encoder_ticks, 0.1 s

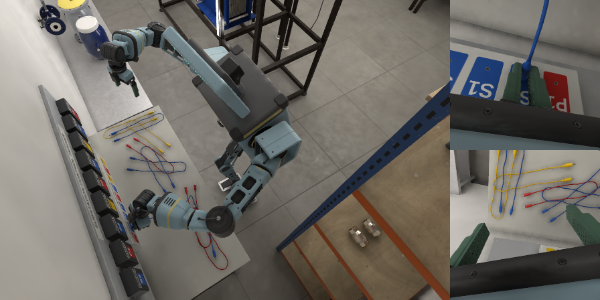R joints 125 72 -78 109 102 -109 15, 415 -394 1144, 5 3 -100, -43 90 0, 110. L joints 106 27 -94 80 63 -67 60, 657 147 939, 47 -1 -89, 0 100 -1, 11. Torso joints 454. Base. Camera 453 580 2128, -24 -41 -88, -86 51 -1
3467,2869,1161,3291,3212,808,2214,110,3249,2351,980,2954,2765,1283,2729,11,454,0,0,2048

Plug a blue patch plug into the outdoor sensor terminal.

3466,2868,1160,3290,3211,809,2213,110,3247,2359,980,2971,2742,1292,2748,24,454,0,0,2048
